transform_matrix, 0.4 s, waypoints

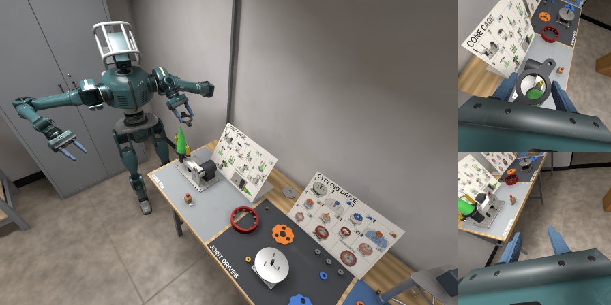R 434 -353 299, 67 46 -58, 56 -83 0, 53. L 475 198 372, 64 22 -73, 32 -95 0, 69. Base. Camera 1490 -184 1088, -61 41 -67, 52 85 5
right matrix: 0.477 0.565 0.674 0.434 0.328 -0.825 0.460 -0.353 0.816 0.001 -0.579 0.299; gripper: 0.053
left matrix: 0.695 0.321 0.643 0.475 0.236 -0.947 0.217 0.198 0.679 0.001 -0.734 0.372; gripper: 0.069
base: 0.000 0.000 0.000

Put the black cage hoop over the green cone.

right matrix: 0.477 0.565 0.674 0.434 0.327 -0.825 0.460 -0.353 0.816 0.001 -0.578 0.299
left matrix: 0.583 0.593 0.556 0.476 0.438 -0.805 0.400 0.156 0.684 0.010 -0.729 0.373; gripper: 0.059
